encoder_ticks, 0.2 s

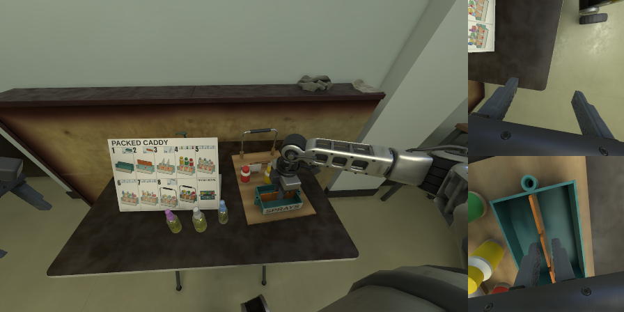R joints 49 63 -68 111 -112 82 -35, 383 -289 56, 1 0 -100, -99 16 -1, 18. L joints 98 71 -88 118 -84 97 -62, 370 301 241, 0 0 -100, -94 33 0, 75. Torso joints 396. Base. Head -19 41. Camera 120 -27 527, 71 -25 -66, -33 -95 0
2610,2768,1280,3312,778,2985,1650,18,3158,2861,1042,3396,1098,3148,1342,75,396,0,0,2048,1831,2518

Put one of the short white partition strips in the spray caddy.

2610,2768,1280,3311,779,2985,1649,18,3158,2860,1042,3396,1098,3148,1342,75,396,0,0,2048,1832,2518
